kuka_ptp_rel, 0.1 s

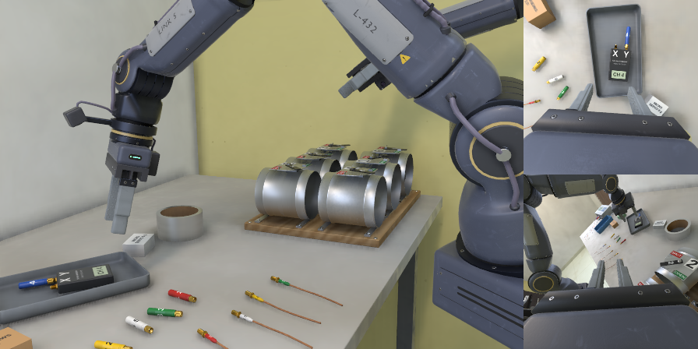R joints -7 50 27 76 32 64 113, 450 156 288, -37 85 -38, 86 15 -49, 22. L joints 46 30 8 81 -39 52 -111, 412 605 108, 0 26 -97, 100 -2 0, 64. Torso joints 500. Camera -397 713 342, 90 -39 -21, -41 -91 -3

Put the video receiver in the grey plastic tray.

R: PTP_REL {A1 -0.02, A2 0.03, A3 -0.01, A4 -0.05, A5 -0.01, A6 0.01, A7 0.02}
L: PTP_REL {A1 -0.15, A2 -1.37, A3 0.16, A4 0.73, A5 0.31, A6 0.69, A7 -0.15}
